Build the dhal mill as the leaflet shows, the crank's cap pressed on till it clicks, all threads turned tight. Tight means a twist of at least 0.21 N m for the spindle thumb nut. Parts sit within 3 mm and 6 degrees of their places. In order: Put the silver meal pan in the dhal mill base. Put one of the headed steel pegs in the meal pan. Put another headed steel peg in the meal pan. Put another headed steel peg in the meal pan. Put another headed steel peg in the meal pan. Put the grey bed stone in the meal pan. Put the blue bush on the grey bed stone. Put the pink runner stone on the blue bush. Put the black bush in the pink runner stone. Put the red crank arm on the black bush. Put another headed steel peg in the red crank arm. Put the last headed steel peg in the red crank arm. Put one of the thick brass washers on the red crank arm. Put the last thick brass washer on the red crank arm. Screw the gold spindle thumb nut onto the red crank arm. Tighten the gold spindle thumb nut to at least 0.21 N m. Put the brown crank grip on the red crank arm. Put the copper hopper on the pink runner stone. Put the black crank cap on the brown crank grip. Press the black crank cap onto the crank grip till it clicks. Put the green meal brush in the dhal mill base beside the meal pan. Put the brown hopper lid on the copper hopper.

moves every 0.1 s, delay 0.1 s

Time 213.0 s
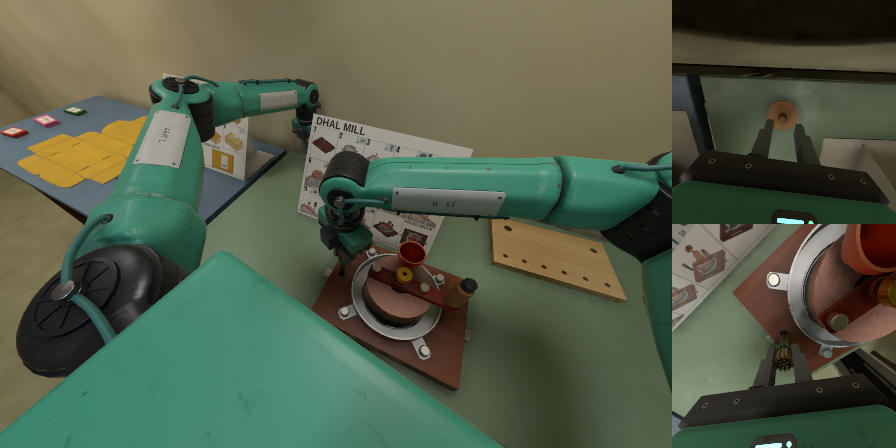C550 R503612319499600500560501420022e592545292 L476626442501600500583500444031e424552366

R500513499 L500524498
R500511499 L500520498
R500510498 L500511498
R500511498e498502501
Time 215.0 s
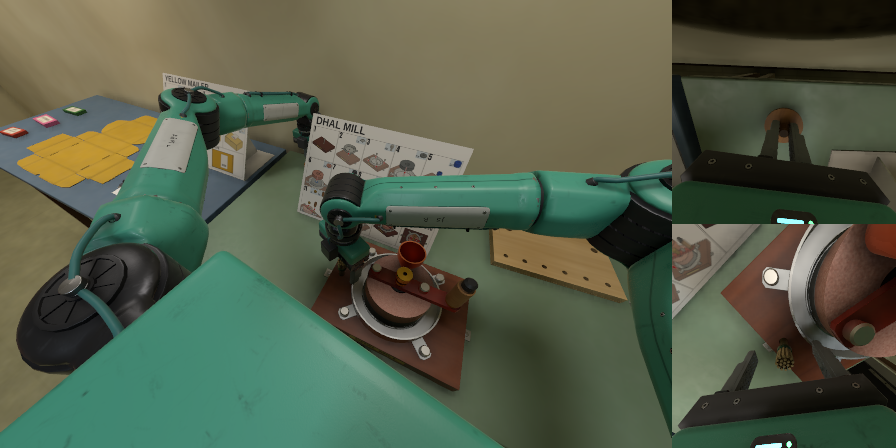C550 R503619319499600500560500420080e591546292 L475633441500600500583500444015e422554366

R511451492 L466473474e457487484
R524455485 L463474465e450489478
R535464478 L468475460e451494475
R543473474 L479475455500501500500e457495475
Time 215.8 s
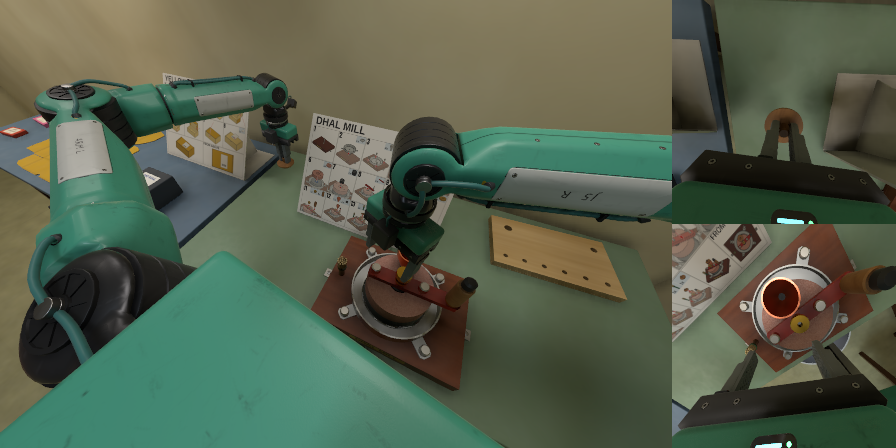C550 R526592305498600500560502420080e615533276 L457613414501600501582500443015e389548349

R546479472 L518475451
R546479472 L523478452
R546479471500500499500e533494452 L527482452
R547480471e532496448 L530487452
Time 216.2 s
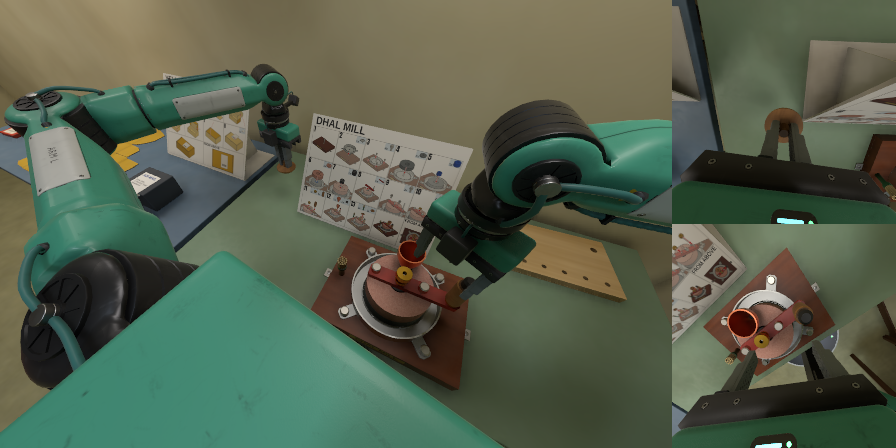C550 R544583294498600500560501420080e631532259 L464604394501600501582500443015e384549344

R547481470e530500445 L533490452
R547483470e528506443 L536492454
R548485470e524508441 L537492456
R548488470e520511440 L538493456
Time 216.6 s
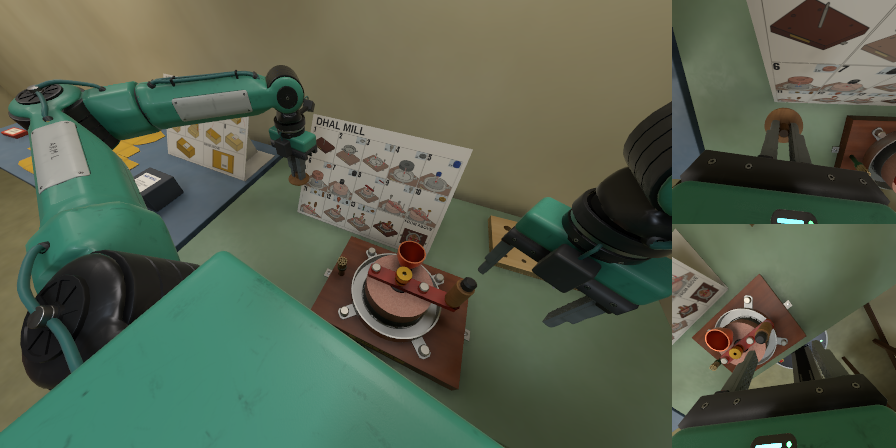C550 R564576282499600501560502420080e644532236 L476600375500600501582500443015e387546347

R546489470e516512440 L539493456e531481518
R541492474e511512448 L540493457e536478518
R532494480 L540493458
R517497489 L541493460
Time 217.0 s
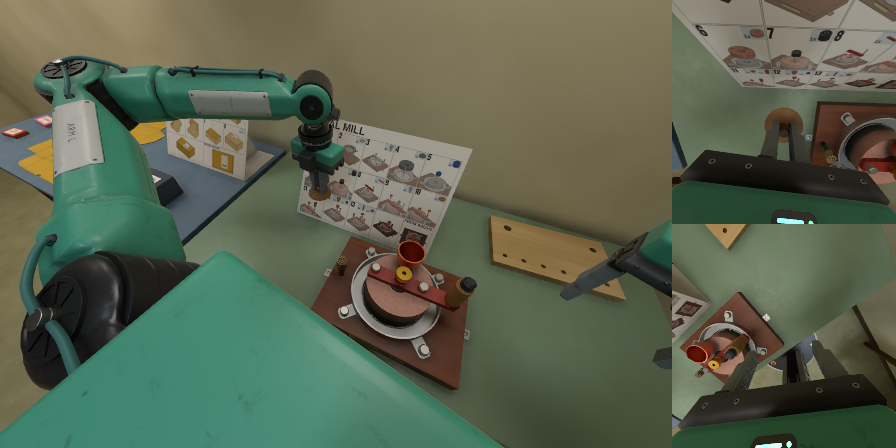C550 R582571271499600501560502420080e651536211 L492597357500600500582500443015e399539354

R506499496 L541493461
L541493461e552479515
R499499499 L541493460e555478512
L543493459e558479509
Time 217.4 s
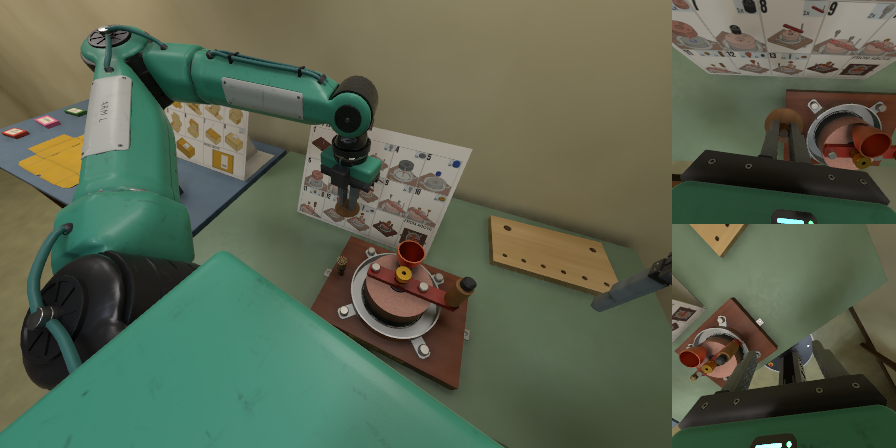C550 R587571269499600501560501420080e652538205 L508595341499600500582501443015e418530361

L543494460e561481505
L543495462
L542495464
L536498468
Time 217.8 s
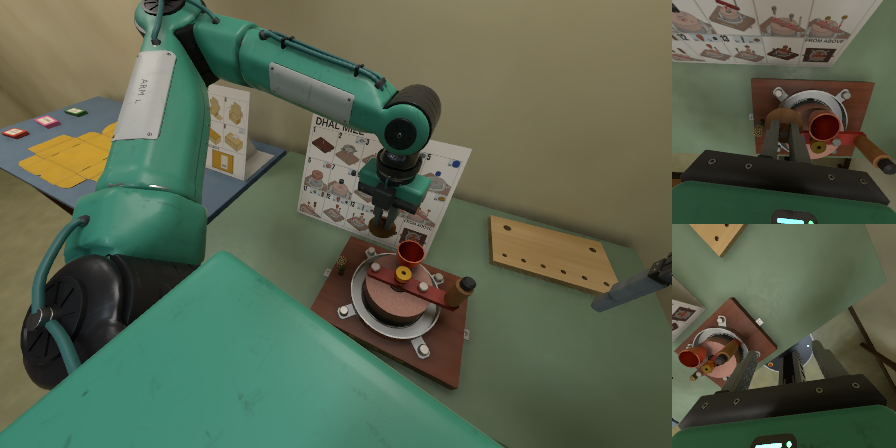C550 R587571268499600501560501420080e652538205 L526592325499600501582501443015e443522364

L528499475
L515499486
hold
hold
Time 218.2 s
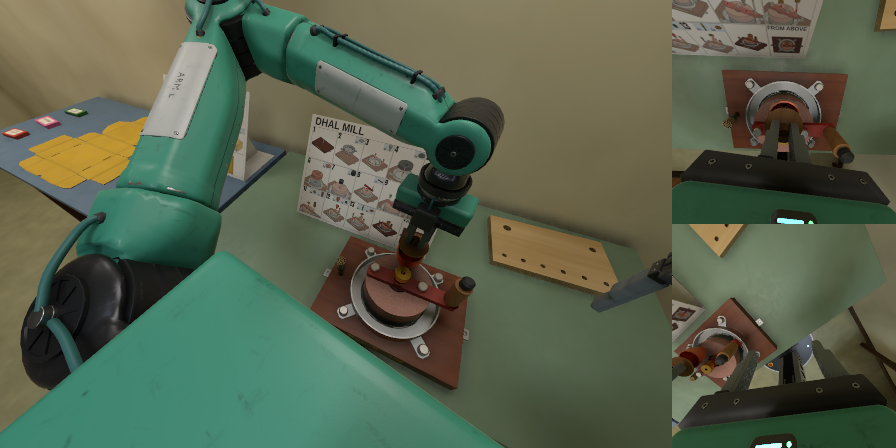C550 R587571268499600501560501420080e651538205 L538592315499600500582501443015e460519362

hold
hold
hold
R499500500 L499500500
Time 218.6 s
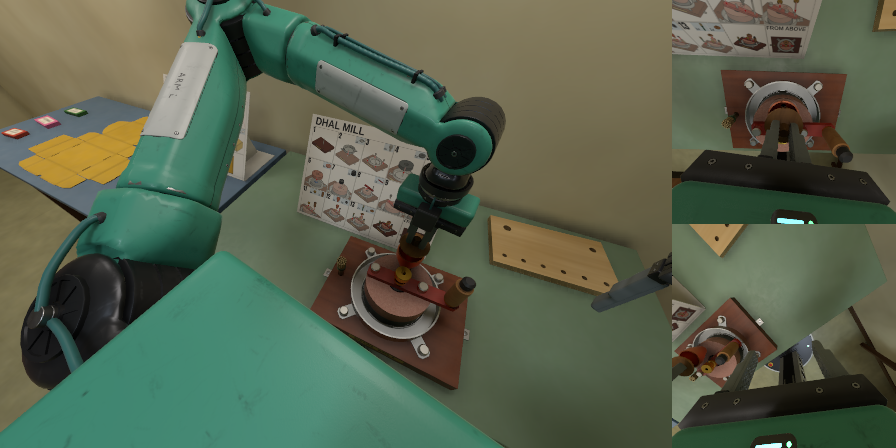C550 R587571268499600501560501420080e652538205 L538592315499600500582501443015e460519362

L499500501
R498499501
hold
R499499500
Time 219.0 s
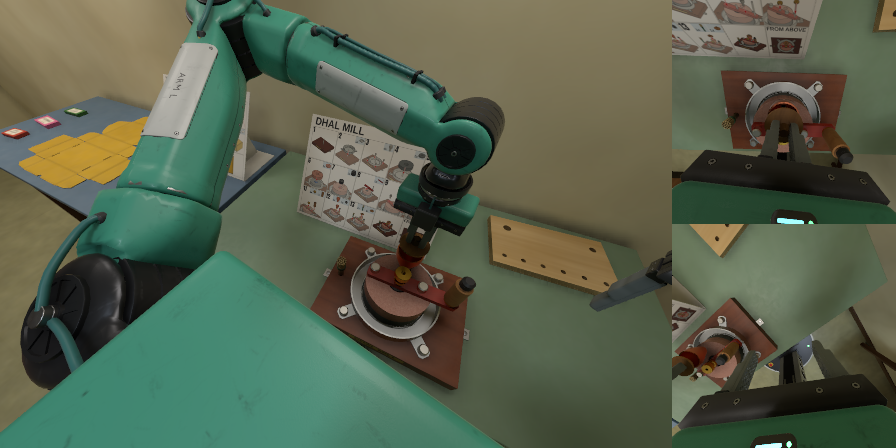C550 R587571269499600501560501420080e652538206 L538592315499600500582501443015e460519362

hold
L499502500
L499508500499500500500
L499511501e502505502
L499510501
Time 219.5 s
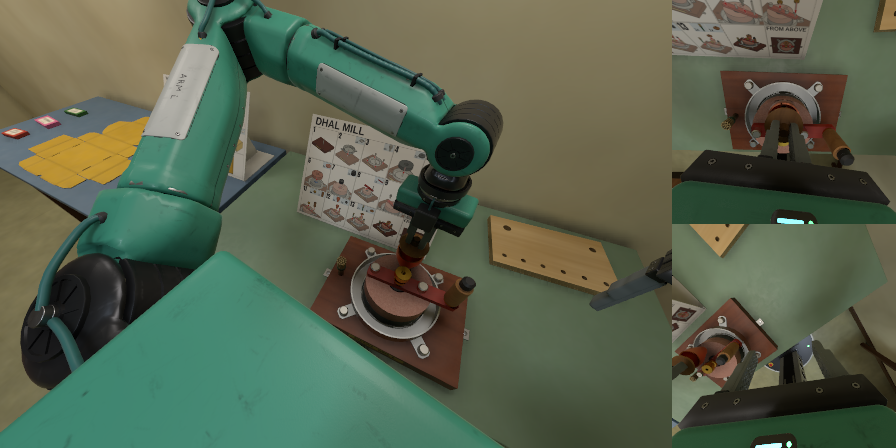C550 R587571269499600501560501420080e652538206 L538594315499600500582500443015e460520363

L499508500
L499507499
L499505499
hold
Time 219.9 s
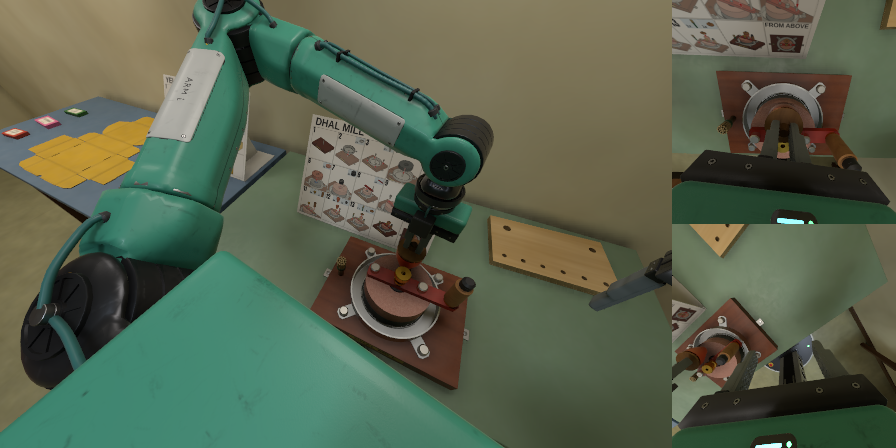C550 R587571269499600501560501420080e652538206 L538598315499600499582500443015e461522363

hold
hold
L499499500500500500540
L499500500500500500540
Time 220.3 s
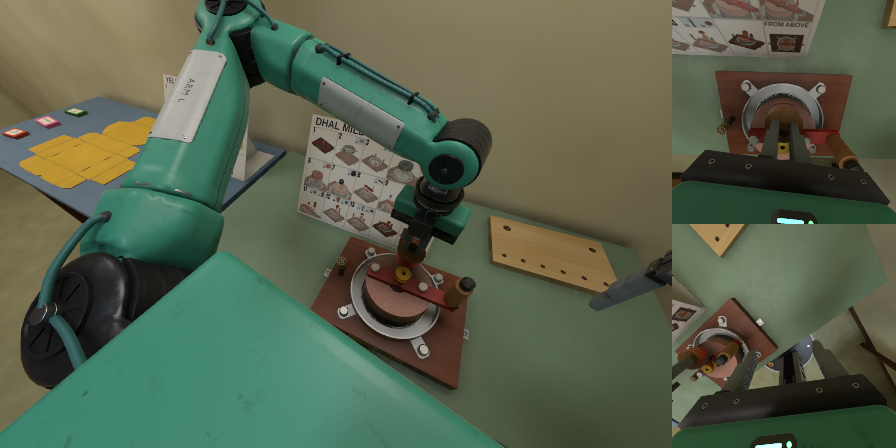C550 R587571269499600501560501420080e652538206 L538599315499600499582500443015e461522364

L499500500500500500540
L499499499500500500538
L499499499
hold
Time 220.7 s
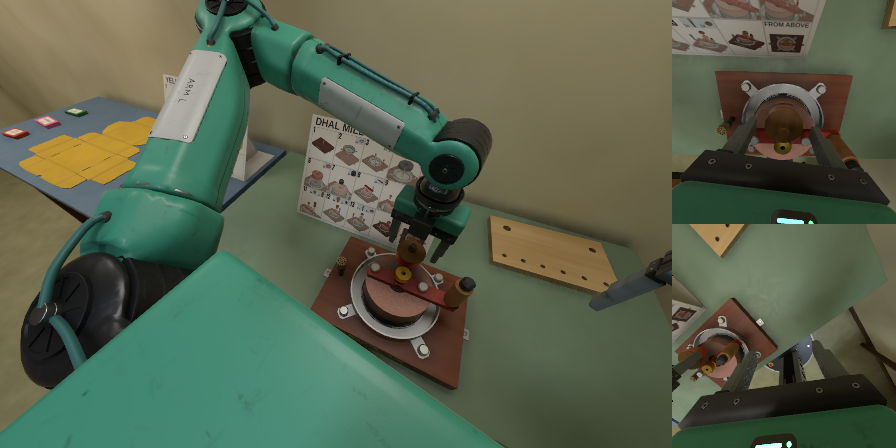C550 R587571269499600501560501420080e652538206 L538599315499600499582500443080e461522364

L498494500
L496484500
L489473503
L477466507
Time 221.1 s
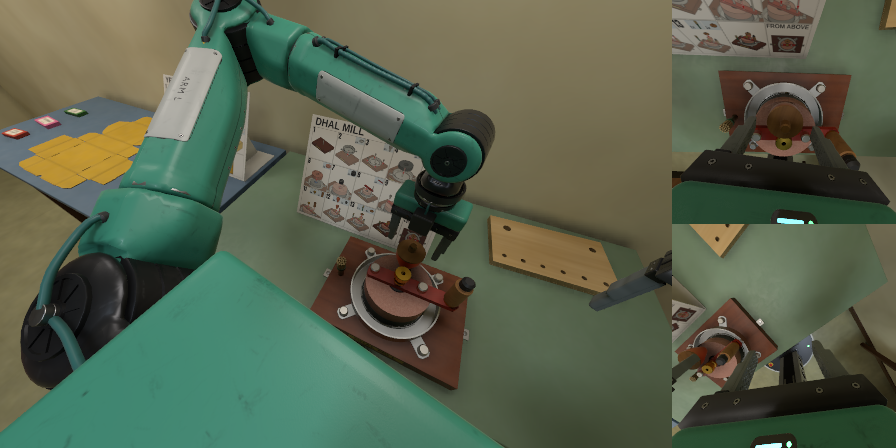C550 R587571269499600501560501420080e651538206 L537595316499600499582500443080e460521363

R498499499 L467464511e456489496
L463464512e452491495
L461466513e451495494
L460468514e450499493
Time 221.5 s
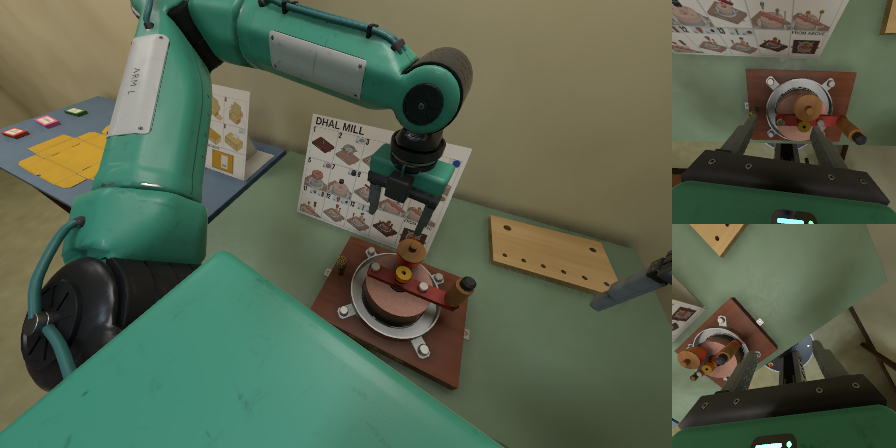C550 R587571269499600501560501420080e652538206 L524580320500600499582500443080e444517362

L462474513
L467480510
L478488506
L490494503
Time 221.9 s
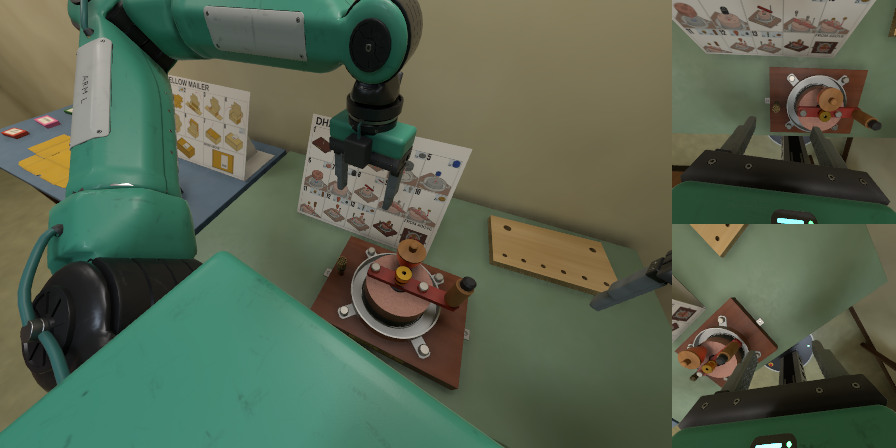C550 R587571269499600501560501420080e652538206 L510570325500600499582500443080e423518358

hold
hold
hold
L499500499
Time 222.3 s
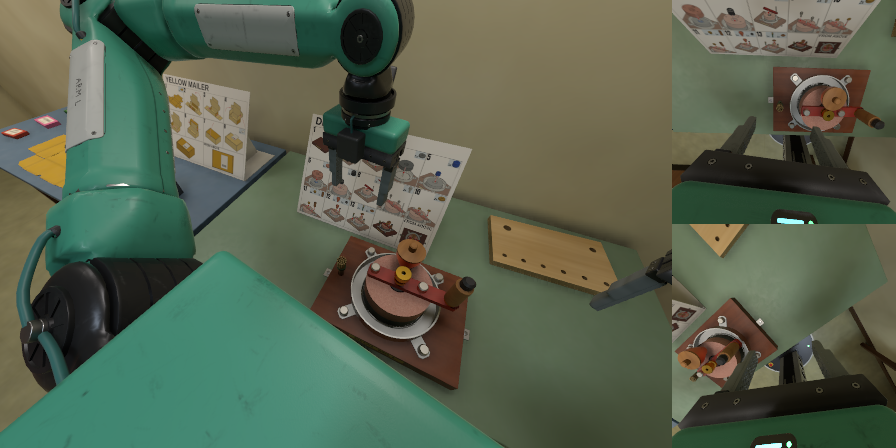C550 R587571269499600501560501420080e652538206 L509569326499600499582500443080e422518358

hold
hold
hold
hold
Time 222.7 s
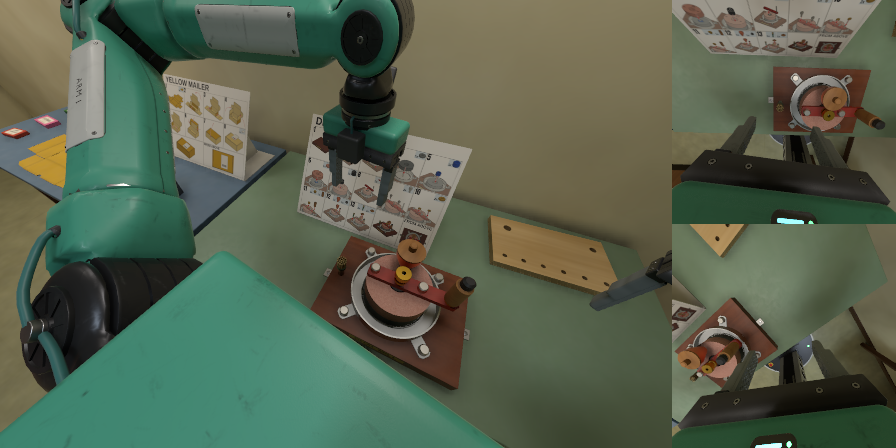C550 R587571269499600501560501420080e652538206 L509569326499600499582500443080e422518358

hold
hold
hold
hold
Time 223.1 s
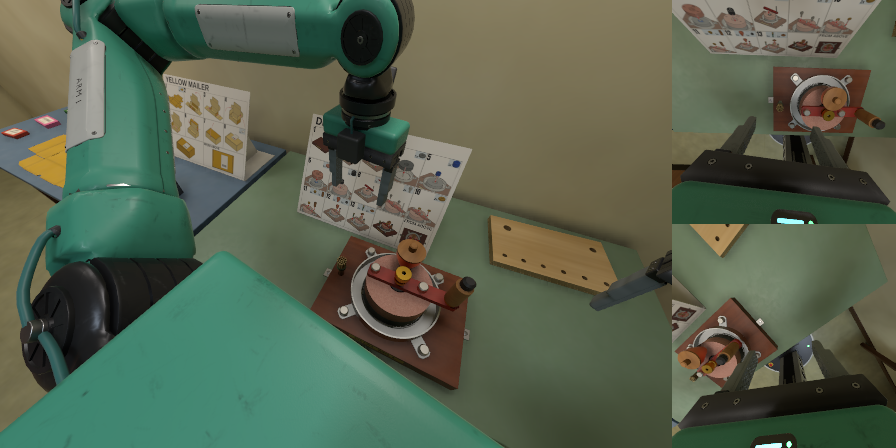C550 R587571269499600501560501420080e652538206 L509569326499600499582500443080e422518358

done
